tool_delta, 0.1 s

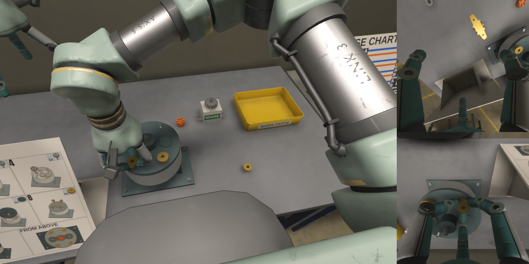R -156 405 228, 0 100 0, -94 0 33, 21, tips 0 -18 145, 16 9 146, -15 9 146. L -378 267 391, 0 100 0, 98 0 18, 142, tips 0 82 147, 71 -41 147, -71 -41 147. Camera 575, 0 79 61, 100 0 0

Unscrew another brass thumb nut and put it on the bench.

R501501499500500504487t500499500i500499500m500499500 L500500500500500500500
